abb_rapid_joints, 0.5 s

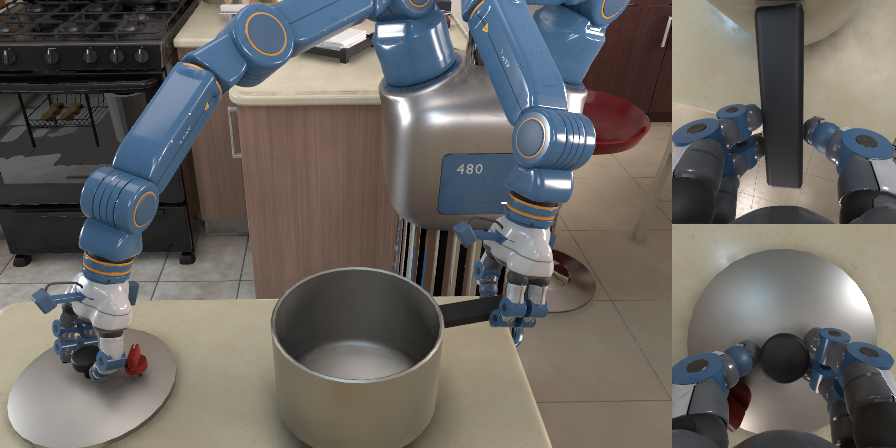R joints 46 76 22 34 128 -40 -64, 578 -617 57, 29 -29 -91, -71 -71 0, 33, tips 0 -30 116, 15 25 118, -15 25 118. L joints -54 90 -65 79 -99 -53 170, 565 -77 125, 19 -20 -96, -96 -24 -14, 30, tips 0 26 115, 15 -26 117, -15 -26 117. Torso joints 382. Camera 1184 -293 641, -84 1 -54, 1 100 -1
T_ROB_R: MoveAbsJ [46.1,75.9,21.8,33.6,127.6,-40.2,-64.2], vmax, fine, tool0;
T_ROB_R: g_MoveTo 33.0;
T_ROB_R: Set_thumb [0.0,-30.4,115.9];
T_ROB_R: Set_index [15.3,25.2,117.9];
T_ROB_R: Set_middle [-15.3,25.2,117.9];
T_ROB_L: MoveAbsJ [-54.3,90.1,-65.4,78.8,-99.1,-52.6,170.1], vmax, fine, tool0;
T_ROB_L: g_MoveTo 29.5;
T_ROB_L: Set_thumb [0.0,26.5,115.2];
T_ROB_L: Set_index [15.2,-25.7,117.0];
T_ROB_L: Set_middle [-15.2,-25.5,116.9];
Set_torso [382.2];

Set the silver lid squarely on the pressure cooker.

T_ROB_R: MoveAbsJ [46.1,75.6,21.7,34.2,127.5,-40.0,-63.9], vmax, fine, tool0;
T_ROB_R: g_MoveTo 13.0;
T_ROB_R: Set_thumb [0.0,-16.0,109.3];
T_ROB_R: Set_index [15.4,11.8,112.4];
T_ROB_R: Set_middle [-14.6,11.5,112.4];
T_ROB_L: MoveAbsJ [-54.3,90.0,-65.4,79.0,-99.1,-52.6,170.0], vmax, fine, tool0;
T_ROB_L: g_MoveTo 12.2;
T_ROB_L: Set_thumb [0.0,13.3,108.7];
T_ROB_L: Set_index [15.2,-14.8,112.5];
T_ROB_L: Set_middle [-15.2,-15.5,112.4];
